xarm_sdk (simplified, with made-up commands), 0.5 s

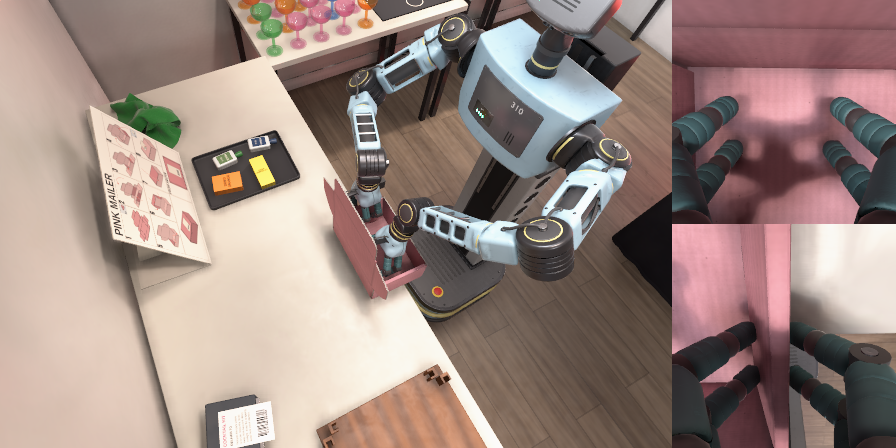R 434 -74 861, 0 -1 -100, -8 -100 1, 17, tips 19 -25 129, 19 8 129, -19 8 129, -19 -25 130. L 489 74 845, 40 -3 -92, -8 -100 0, 63, tips 19 40 131, 19 -40 131, -19 -40 131, -19 39 131. Base. Camera 836 417 1886, -26 -42 -87, -86 50 2
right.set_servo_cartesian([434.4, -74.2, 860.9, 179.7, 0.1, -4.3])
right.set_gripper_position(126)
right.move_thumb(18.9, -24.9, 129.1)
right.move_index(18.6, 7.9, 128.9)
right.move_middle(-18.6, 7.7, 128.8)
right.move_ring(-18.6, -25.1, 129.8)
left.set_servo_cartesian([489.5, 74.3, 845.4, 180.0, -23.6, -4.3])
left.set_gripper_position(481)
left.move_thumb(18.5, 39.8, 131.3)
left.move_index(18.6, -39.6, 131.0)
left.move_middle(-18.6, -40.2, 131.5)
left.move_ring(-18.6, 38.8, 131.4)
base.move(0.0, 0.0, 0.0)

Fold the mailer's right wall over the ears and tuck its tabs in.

right.set_servo_cartesian([435.4, -73.3, 870.0, 179.7, 0.1, -4.2])
right.set_gripper_position(0)
right.move_thumb(18.9, -11.3, 125.2)
right.move_index(18.6, -17.7, 113.9)
right.move_middle(-18.6, -15.9, 114.8)
right.move_ring(-18.6, -0.5, 120.7)
left.set_servo_cartesian([489.7, 75.8, 834.9, 180.0, -24.0, -4.3])
left.set_gripper_position(488)
left.move_thumb(18.5, 40.5, 131.2)
left.move_index(18.6, -40.0, 131.0)
left.move_middle(-18.6, -46.9, 131.5)
left.move_ring(-18.6, 50.9, 130.3)
base.move(0.1, 0.1, 0.0)
